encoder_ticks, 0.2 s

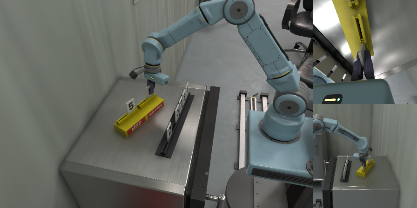R joints 13 32 19 92 -11 59 99, 616 46 87, 10 23 -97, 91 -42 0, 4. Torso joints 460. Camera 327 833 717, 24 -72 -65, -96 -27 -6
2191,2418,2262,3094,1918,2717,3178,4,460

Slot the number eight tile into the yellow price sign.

2190,2420,2261,3095,1919,2712,3179,1,460
